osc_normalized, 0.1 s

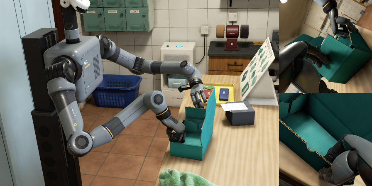R 526 -130 875, -13 0 -99, 99 -4 -13, 0, tips 16 38 123, 24 52 124, 6 50 122, -14 43 57. L 622 86 933, 43 -48 -76, 7 86 -50, 66, tips 17 -5 124, 27 -88 125, 6 -88 125, -13 -40 67. Base. Camera 747 -1455 1688, -24 89 -39, 97 24 -5

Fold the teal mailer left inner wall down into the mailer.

[0.000, 0.000, 0.000, 0.000, 0.000, 0.000, 0.99, 0.000, 0.000, 0.000, 0.000, 0.000, 0.000, 0.000, 0.000, 0.000, 0.000, 0.000, 0.000, -0.007, -0.058, -0.005, -0.012, -0.002, -0.001, -0.30, 0.000, -0.016, 0.000, 0.000, 0.008, 0.000, 0.000, 0.006, 0.000, 0.000, 0.000, 0.000, 0.000, 0.000, 0.000]
